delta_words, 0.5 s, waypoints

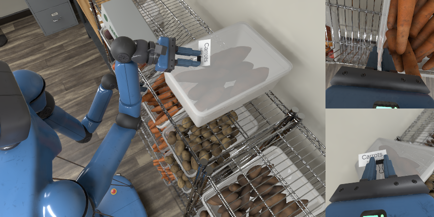R 84 577 523, 96 27 6, -6 43 -90, 23. L -140 1060 763, 62 71 34, 46 2 -89, 16. Camera 2255, -3 86 51, 100 3 0

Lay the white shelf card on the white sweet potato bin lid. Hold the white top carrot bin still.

R right 61 down 21 away 55 tipnear 13 cw 9 tipleft 18 close 6 L up 2 tipaway 1 cw 1 close 5
